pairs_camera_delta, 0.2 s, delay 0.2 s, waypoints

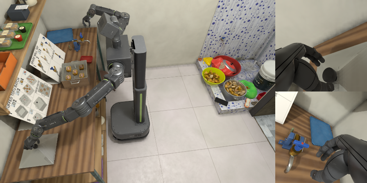R -500 -657 1768, 0 60 80, -95 -24 18, 28, tips 12 19 104, 20 60 105, 5 60 105, -8 34 55, -18 33 50. L -694 357 1187, -7 64 76, 82 -40 42, 46, tips 13 -10 104, 20 -68 105, 5 -69 105, -8 -34 56, -18 -33 50. Base. Camera 1266, 0 -60 -80

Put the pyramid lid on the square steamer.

R: position x=+0 y=+0 z=+0 thumb thumb_x=+0 thumb_y=+0 thumb_z=+0 index index_x=+0 index_y=+0 index_z=+0 middle middle_x=+1 middle_y=+0 middle_z=+0 ring ring_x=+0 ring_y=+0 ring_z=+0 little little_x=+0 little_y=+0 little_z=+0 | L: position x=+0 y=+11 z=+14 rotation rx=+0.0 ry=+0.0 rz=-0.6 grip=+1 thumb thumb_x=+0 thumb_y=+1 thumb_z=+0 index index_x=+0 index_y=+0 index_z=+0 middle middle_x=+0 middle_y=+0 middle_z=+1 ring ring_x=+0 ring_y=+0 ring_z=-1 little little_x=+1 little_y=+0 little_z=+0 | base forward=+0 left=+1 turn_left=+0.0
